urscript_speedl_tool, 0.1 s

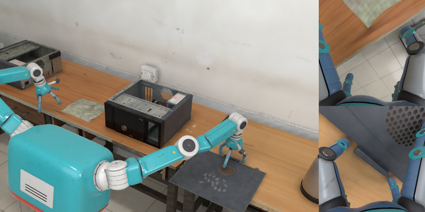R 393 1125 1386, 2 100 3, -84 0 54, 101, tips 0 -57 123, 94 0 110, 0 57 123, -96 0 109. L -586 1044 1737, 19 97 16, 92 -12 -37, 124, tips 0 69 123, 96 0 108, 0 -69 123, -90 0 114. Camera 1137, 2 52 85, 100 -3 0

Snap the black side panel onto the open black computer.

speedl(in_tool([0.000, 0.000, 0.000, 0.00, 0.00, 0.00]), a=5) # right
rq_move(52) # right
set_thumb([0.000, 0.000, 0.000]) # right
set_index([0.000, 0.000, 0.000]) # right
set_middle([0.000, 0.000, 0.000]) # right
set_ring([0.000, 0.000, 0.000]) # right
speedl(in_tool([0.000, 0.000, 0.000, 0.00, 0.00, 0.00]), a=5) # left
rq_move(4) # left
set_thumb([0.000, 0.000, 0.000]) # left
set_index([0.000, 0.000, 0.000]) # left
set_middle([0.000, 0.000, 0.000]) # left
set_ring([0.000, 0.000, 0.000]) # left
